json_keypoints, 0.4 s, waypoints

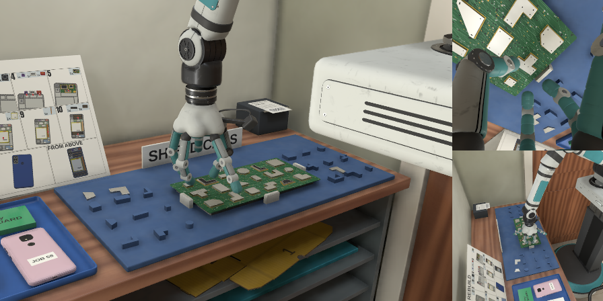R 554 14 73, 0 0 -100, 37 93 -1, 42, tips 0 -29 146, 110 -36 132, 17 23 147, -17 24 147, -109 -35 133. Base. Camera -129 623 474, 66 -66 -36, -69 -72 5
{"arm": {"points": [554.5, 15.1, 193.0, 542.4, -14.4, 73.2, 565.7, 43.4, 72.8], "thumb": [0.0, -29.5, 146.5], "index": [110.1, -35.6, 131.9], "middle": [17.2, 23.0, 147.0], "ring": [-17.1, 23.7, 147.2], "little": [-109.0, -35.1, 132.7]}, "base": [0.0, 0.0, 0.000]}

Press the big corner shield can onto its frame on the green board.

{"arm": {"points": [685.5, 115.2, 188.2, 670.1, 88.2, 68.2, 701.4, 141.9, 68.2], "thumb": [0.0, -29.6, 146.2], "index": [112.5, -37.1, 129.3], "middle": [17.3, 23.1, 147.0], "ring": [-17.3, 23.8, 147.1], "little": [-112.9, -36.6, 128.6]}, "base": [-0.1, 0.1, 0.000]}
